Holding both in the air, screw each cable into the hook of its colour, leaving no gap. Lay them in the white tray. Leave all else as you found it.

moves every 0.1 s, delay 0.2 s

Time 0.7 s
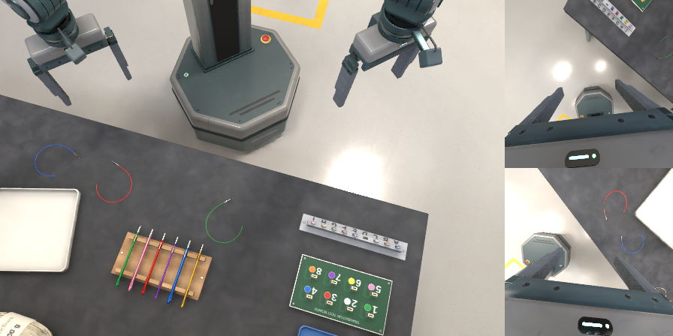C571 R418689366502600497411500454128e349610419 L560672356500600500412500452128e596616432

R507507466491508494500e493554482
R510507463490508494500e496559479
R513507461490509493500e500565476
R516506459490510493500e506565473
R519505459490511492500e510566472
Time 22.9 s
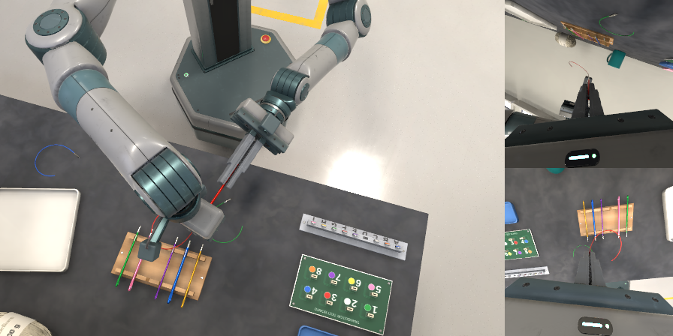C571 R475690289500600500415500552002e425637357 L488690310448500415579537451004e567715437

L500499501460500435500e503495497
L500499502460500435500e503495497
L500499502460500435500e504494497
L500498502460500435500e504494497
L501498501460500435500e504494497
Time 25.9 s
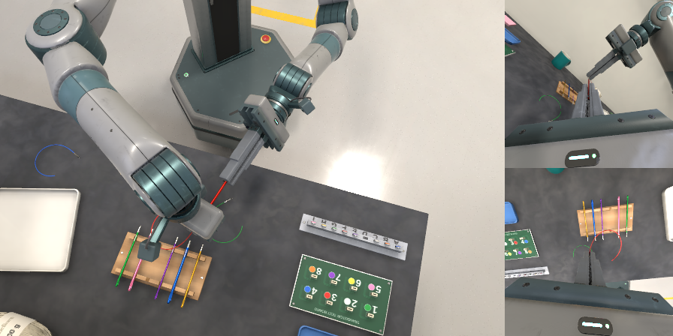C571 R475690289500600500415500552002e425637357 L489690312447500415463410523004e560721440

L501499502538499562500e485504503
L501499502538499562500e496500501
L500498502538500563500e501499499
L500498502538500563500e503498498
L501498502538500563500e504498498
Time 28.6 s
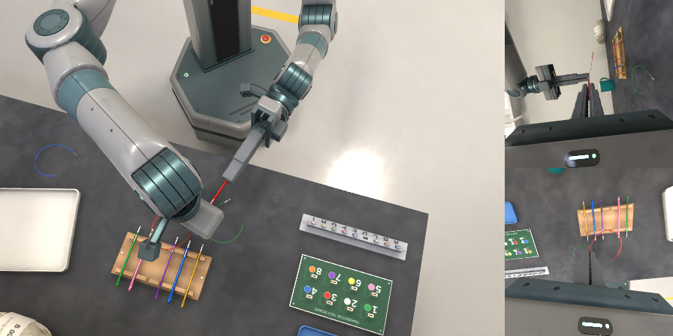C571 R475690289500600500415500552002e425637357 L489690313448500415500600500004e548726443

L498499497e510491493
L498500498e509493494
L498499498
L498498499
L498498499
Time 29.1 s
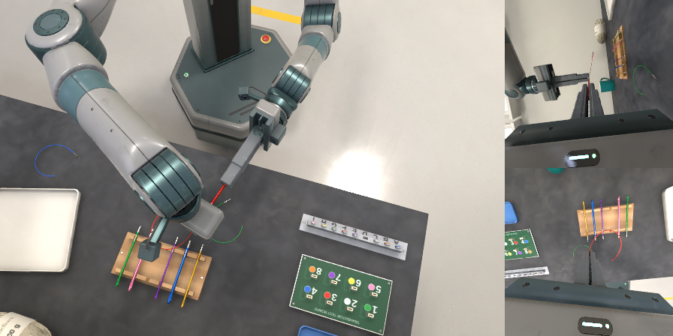C571 R475690289500600500415500552002e425637357 L488690311448500415500600500004e550724442

L499498499
L499498499
L501498502
hold
hold
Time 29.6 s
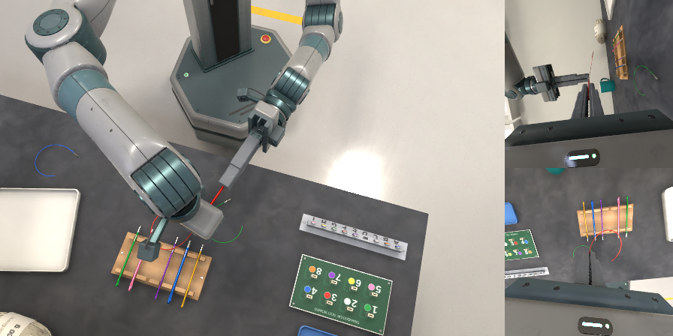C571 R474690289500600500415500552002e425637357 L488690310448500415500600500004e551723441

R500499502
hold
hold
L500498501488500482500
L500498502477500464500
L500498502468500449500e544477487
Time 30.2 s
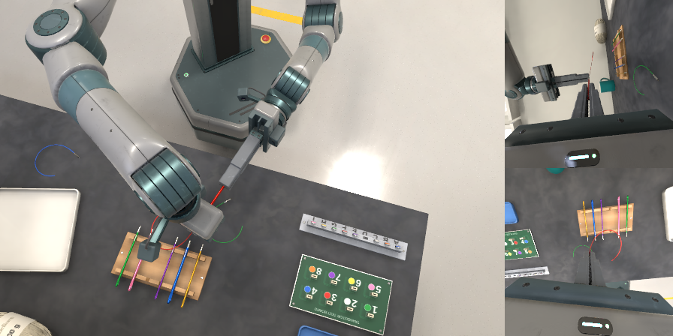C571 R475690289500600500415500552002e425637357 L488690310448500415501600500004e551723441

L501499502465500443500
L500499502464500441500e536475488
L500499502464501440500e524481491
R500498502 L500499502464501440500e513488494
L500499502463500440500e506494496
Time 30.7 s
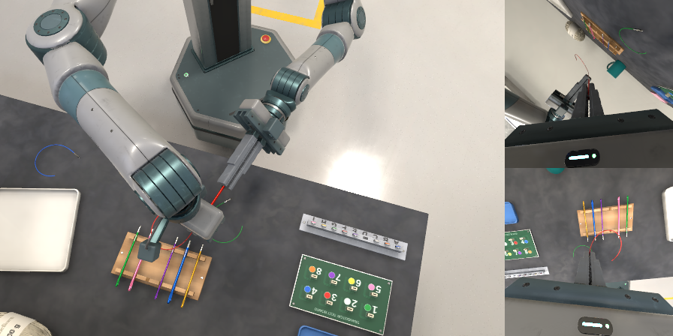C571 R475690289500600500415500552002e425637357 L488689310448500414562568462004e564717437

L500499502463500440500e503496498
L500498502463500440500e501497498
L500498502463500440500e500497498
L500499501463500440500e500498498
L500499501463500440500e500498498
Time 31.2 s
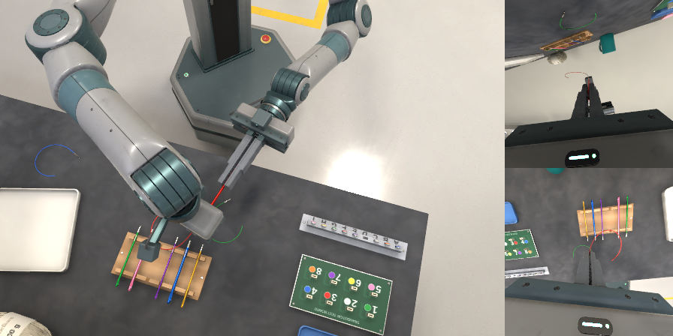C571 R475690289500600500415500552002e425637357 L488690310448500415583479449004e567714436

L500499501463500440500e500498498
L500498502463500440500e501497498
L501498502463500440500e501497499
L501499502463500440500e501497499
L501499502463500440500e501498499
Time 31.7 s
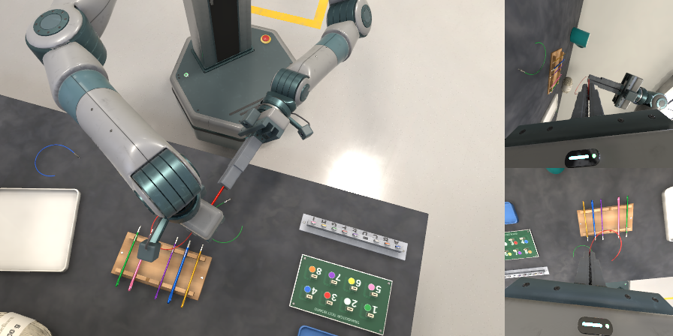C571 R475690289500600500415500552002e425637357 L488690310448500415533408480004e567714436

L501499502463499440500e501498499
L501499502463499440500e501498499
L500498503463499439500e501498499
L500499503465500442500e503497498
L500499502474500458500
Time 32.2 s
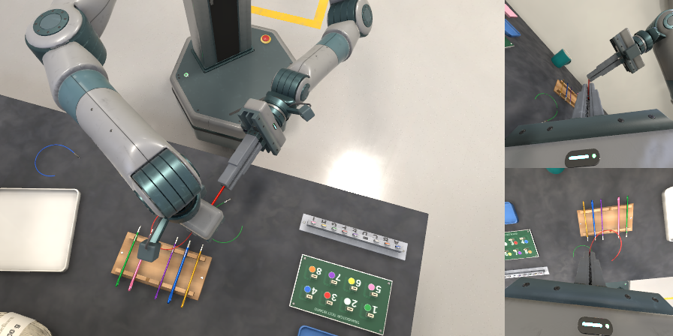C571 R475690289500600500415500552002e425637357 L488690310448499415455415528004e567714436

L501499502485500476500
hold
hold
hold
hold
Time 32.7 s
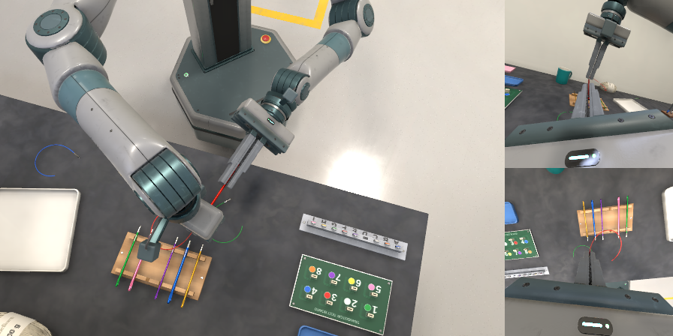C571 R475690289500600500415500552002e425637357 L488690310448500415425454546004e568714436

L501498502
L502498504502500503500
L502498505506500510500
L503499506511500519500
L502499506519500531500
L502498505525500542500
L501499504531500551500
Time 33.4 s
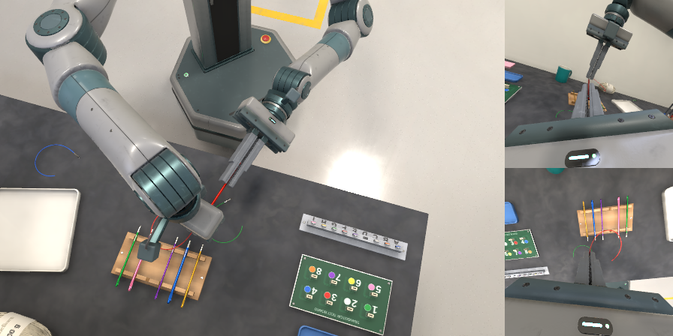C571 R475690289500600500415500552002e425637357 L489690311448500415429445544004e568715437

L501498503535500557500
L501499503537500561500e456518510
L501499503537500562500e470511507
L501499502538500562500e481506504
L501498502538500562500e490502501
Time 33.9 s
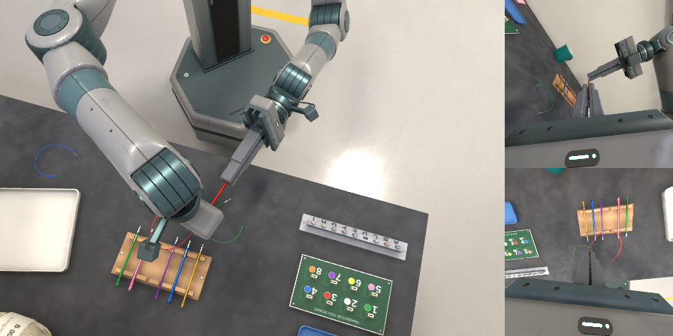C571 R474690289500600500415500552002e425637357 L489689312448500415483402510004e554724442

L500499502538500563500e496500500
L500498502538500563500e500499499
L500498502538500563500e503498499
L501498502538500563500e504498498
L501498502538500563500e504498498
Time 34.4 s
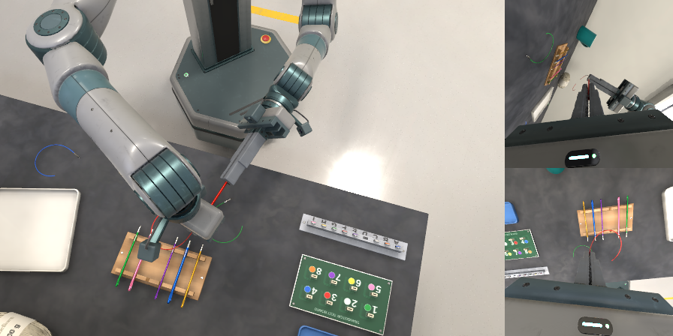C571 R475690289500600500415500552002e425637357 L489690312448500415561430463004e548726443

L500499502538500563500e504498498
L500499503538500563500e503498499
L500499503538501563500e497500500
L501498503538501563500e496500500
L500498502538501562500e498499499
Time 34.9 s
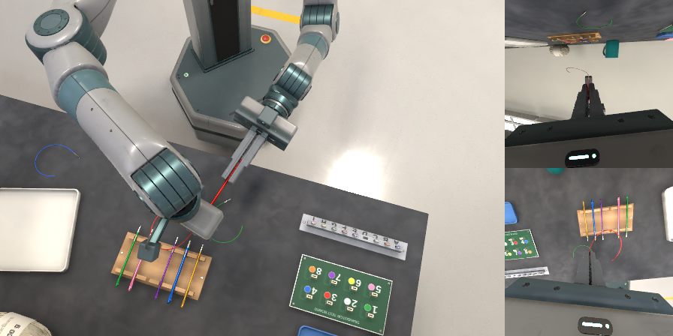C571 R475690289500600500415500552002e425637357 L489690313448500415583523449004e550726443

L500498502537500559500e501498498
L500499502534500554500e503498498
L501499502528500545500e505498498
L501499502521500535500e502498498
L500498502513500522500
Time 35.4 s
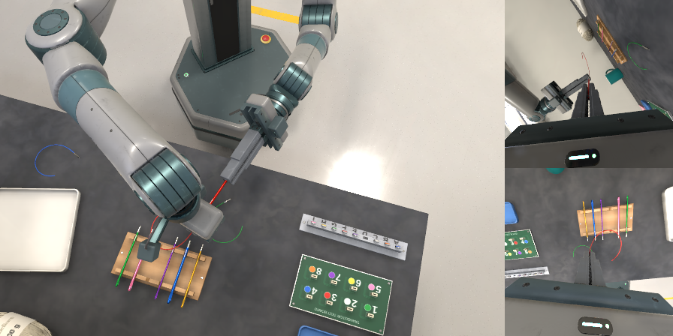C571 R475690289500600500415500552002e425637357 L489690313448500415531593481004e549726444

L500498502507500512500
hold
hold
hold
hold
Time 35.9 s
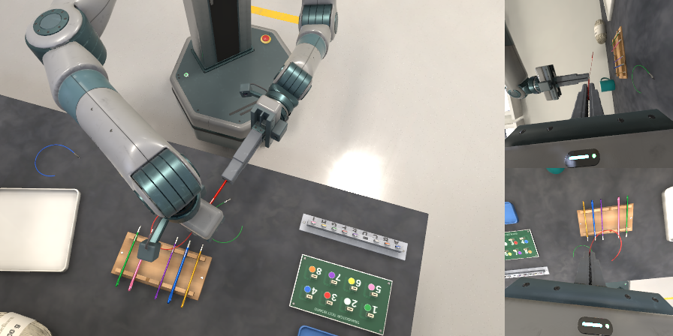C571 R475690289500600500415500552002e425637357 L489690313448500415500600499004e548726444

L500499501
L500498500
L499497498
L499497497
L498497496e506492492
L498497496e509491492
L498498496e511491492
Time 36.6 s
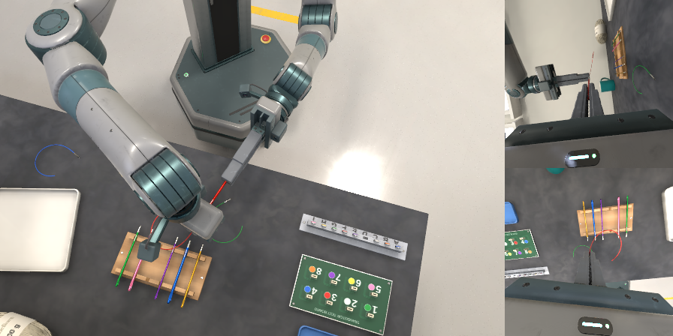C571 R475690289500600500415500552002e425637357 L489689312448500415500600500004e548726443

hold
L498498499
L498498499
L498498499
L501499503
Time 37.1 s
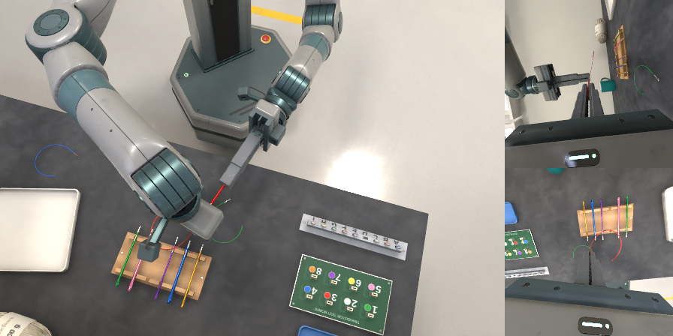C571 R475690289500600500415500552002e425637357 L488689310448500415500600500004e551724441

hold
hold
hold
hold
hold
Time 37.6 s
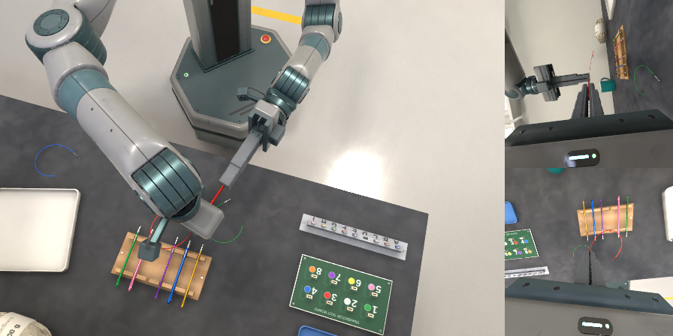C571 R475690289500600500415500552002e425637357 L488689310448500415500600500004e551723441

hold
L500498501489500482500
L500498501478500464500
L501498501468500449500e544476486
L501499502465500443500
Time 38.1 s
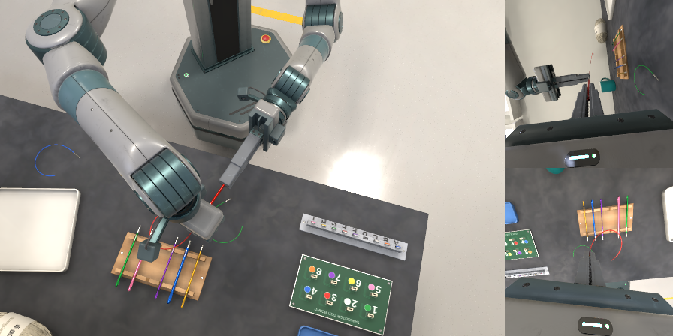C571 R475690289500600500415500552002e425637357 L488689310448500415503600498004e552723441

L501499502464500441500e538475488
L500499502463500440500e524482491
L500499502463500440500e513489494
L500499502463500440500e505494497
L501498502464499440500e501496498
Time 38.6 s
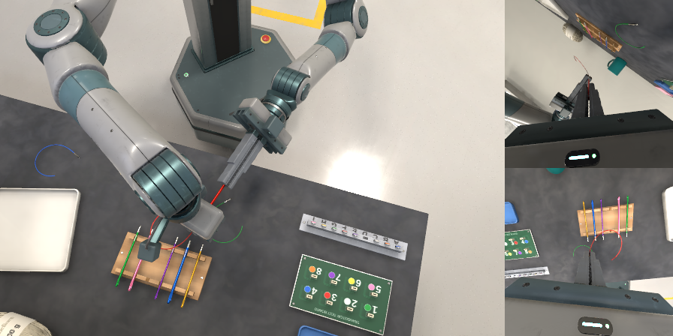C571 R475690289500600500415500552002e425637357 L488689310448499415567561458004e566716437

L501499502464499440500e500497498
L501499501463499440500e500498498
L501499501463499440500e500498498
L501499501463499440500e499498498
L501499501463499440500e498499499
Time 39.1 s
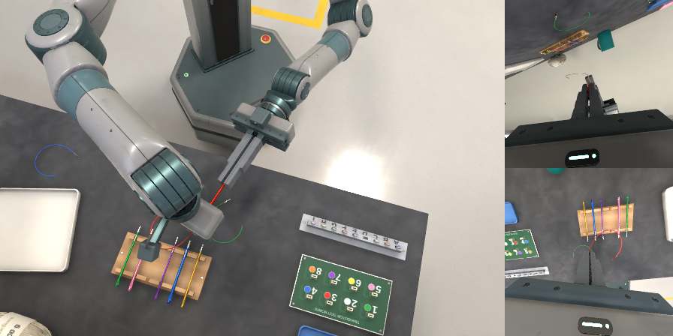C571 R475690289500600500415500552002e425637357 L488689310447499415581470450004e567714436

L501499501463499440500e498500499
L501499501463499440500e498500499
L501499501463499440500e498500499
L501498502463499440500e498500500
L502498502462499440500e498500500
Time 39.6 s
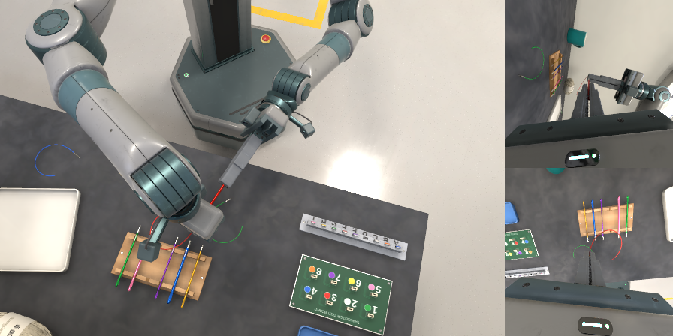C571 R475690289500600500415500552002e425637357 L488689310447499415526405484004e568714436

L502498502462499440500e498500500
L501498502462499440500e498500500
L500498503465499443500e502497498
L500498502474499458500
hold
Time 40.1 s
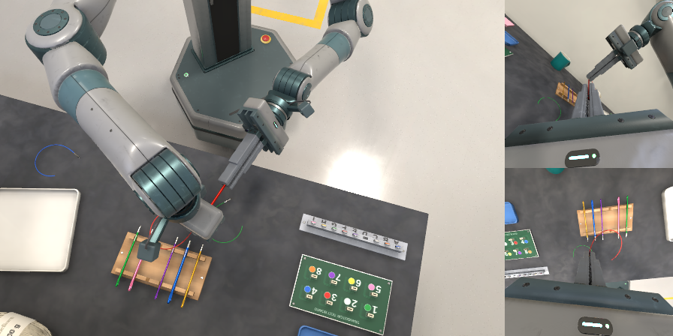C571 R475690289500600500415500552002e425637357 L488689310447499415448421533004e568714437

hold
L500499502498500496500
hold
hold
L501498503500500501500
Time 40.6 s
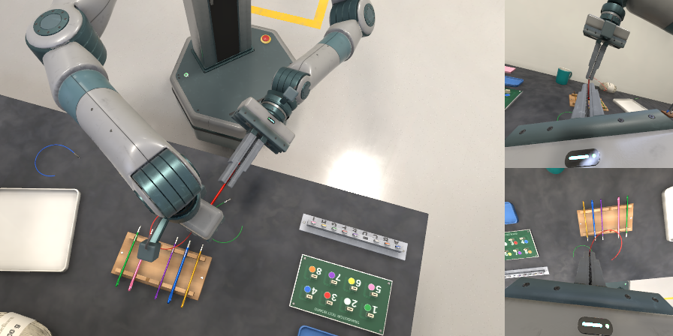C571 R475690289500600500415500552002e425637357 L488689311448500415425454546004e569714436

L502498504501500503500
L503498505505500510500
L503499506511500518500
L502499506519500531500
L502499505526500542500
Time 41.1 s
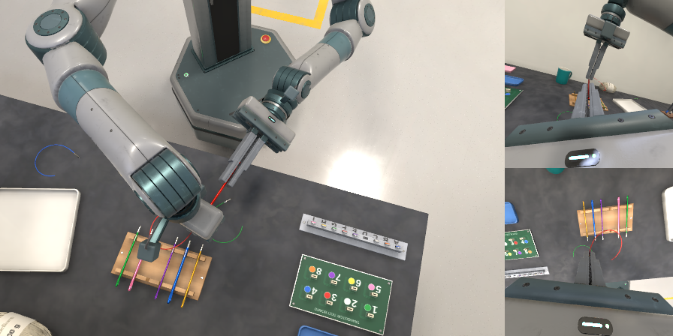C571 R475690289500600500415500552002e425637357 L489689311448500415426451546004e569714437

L501499504531500552500e458525512
L501499503534500557500e449525513
L501499503536500560500e455519511
L501499502537500562500e466512507
L501499502538500562500e481505503
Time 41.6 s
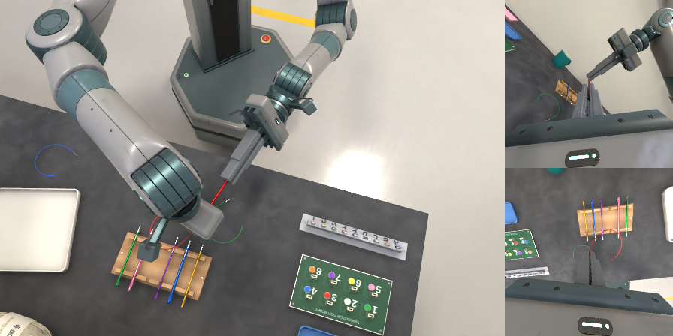C571 R475690289500600500415500552002e425637357 L489689312448500415467408521004e557723441

L501499502538500563500e492502501
L500499502538500563500e499499499
L500499502538500563500e502498498
L500499502538501562500e503498498
L500499502538501562500e504498498
